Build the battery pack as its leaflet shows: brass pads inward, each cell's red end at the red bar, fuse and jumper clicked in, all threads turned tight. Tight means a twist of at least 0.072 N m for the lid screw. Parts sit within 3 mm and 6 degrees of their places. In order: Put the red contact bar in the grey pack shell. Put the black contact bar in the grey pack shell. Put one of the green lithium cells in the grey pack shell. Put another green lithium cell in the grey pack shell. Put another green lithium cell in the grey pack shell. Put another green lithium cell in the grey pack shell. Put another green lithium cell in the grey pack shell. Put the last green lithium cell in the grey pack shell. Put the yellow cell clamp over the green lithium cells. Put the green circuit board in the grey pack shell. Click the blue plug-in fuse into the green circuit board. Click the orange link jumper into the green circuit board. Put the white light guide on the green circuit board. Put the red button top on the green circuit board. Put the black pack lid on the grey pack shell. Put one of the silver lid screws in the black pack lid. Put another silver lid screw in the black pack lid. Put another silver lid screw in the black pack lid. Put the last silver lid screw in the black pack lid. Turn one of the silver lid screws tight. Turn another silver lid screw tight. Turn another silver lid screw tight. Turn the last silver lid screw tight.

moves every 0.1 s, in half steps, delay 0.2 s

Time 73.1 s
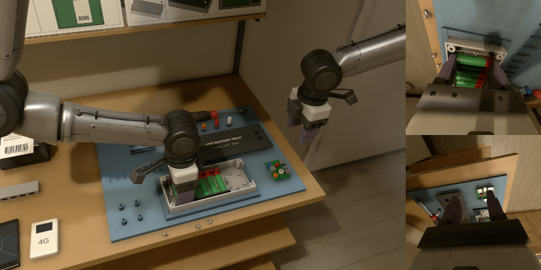C544 R562642402500600500530500405050e633555405 L488660371500600500469500595064e413584357

L500500500500500500503
hold
hold
hold
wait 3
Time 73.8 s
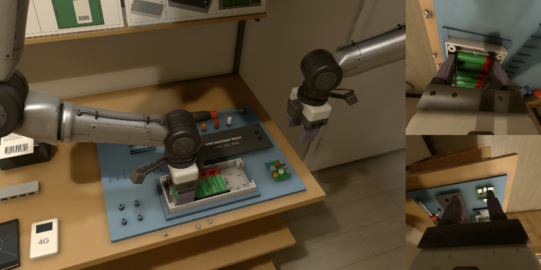C544 R562642402500600500530500405050e633555405 L488660371500600500469500595067e413584357

hold
L500484500
L499470503500500500465
L489474516
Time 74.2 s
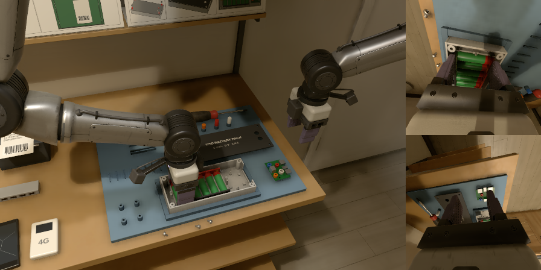C544 R562642403500600500530500405050e633555405 L488659371500600500469500595067e413584357

L476486537
L459494565e466494539
L449498583
L444500591
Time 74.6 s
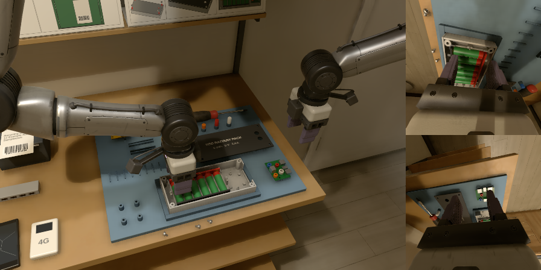C544 R563642402500600500530500405050e633555405 L483655379500600500469500595045e408582361

L444500591
L443500592
L443500592
L444500591
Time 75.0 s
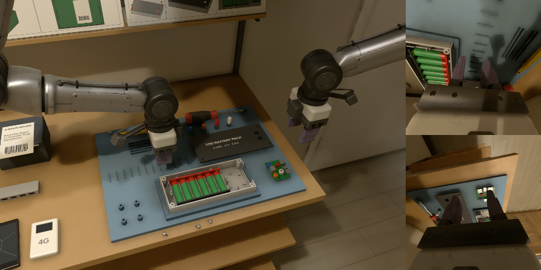C544 R562642402500600500530500405050e633555405 L471655399500600500469500595032e400580371

L447500587
L451502579e478484547
L460504564
L476512540
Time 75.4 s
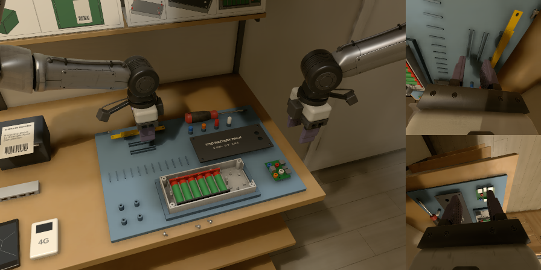C544 R562642402500600500530500405050e633555405 L460655418500600500469500595032e394576381

L489520516
L499514503
L501504502
hold
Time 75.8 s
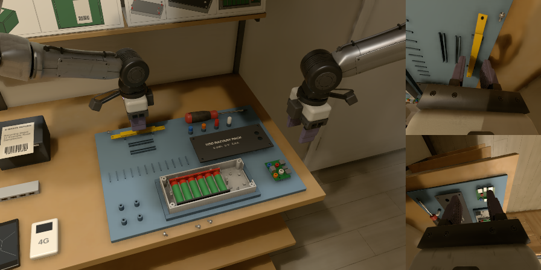C544 R563642402500600500530500405050e633555405 L456658424500600500469500595032e394576385

hold
hold
L499518498500500500494
L496532498
L499530498
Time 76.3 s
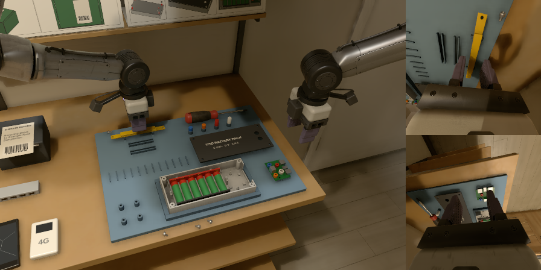C544 R562642403500600500530500405050e633555405 L456660424500600500469500595032e395576385

L500522500
hold
hold
L500500500
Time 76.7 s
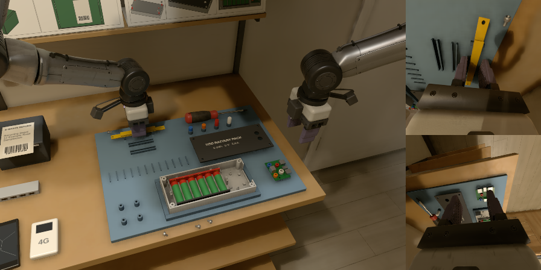C544 R562642403500600500530500405050e633555405 L456665424500600500469500595026e397578385

L500500500500500500474
hold
hold
hold
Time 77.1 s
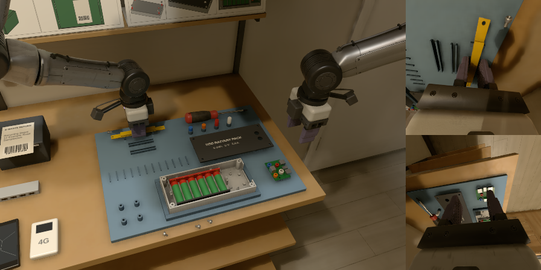C544 R562642402500600500530500405050e633555405 L456665424500600500469500595014e397578385

hold
hold
R488514489500500500489 L500488500
R475530476 L500474500
R463544465 L497460499
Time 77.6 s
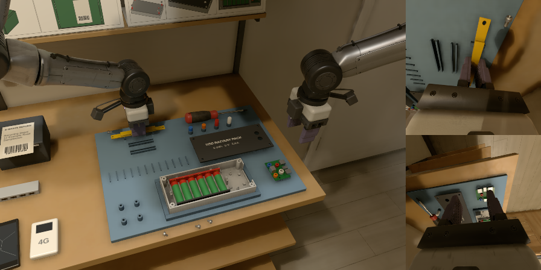C544 R562643402500600500530500405050e632556404 L456664424500600500469500595013e396577385

R458552458 L501454497
R462548460 L515466483
R469538467 L532482465
R481526479 L555494441
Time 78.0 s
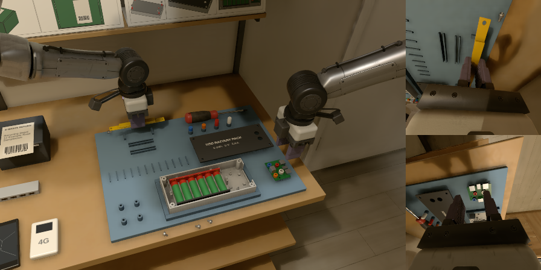C544 R552655393500600500530500405039e623565396 L458655421500600500469500595013e394576383

R489516486 L569498427
L575500418
R499502498 L575500418e543524467
L574500419
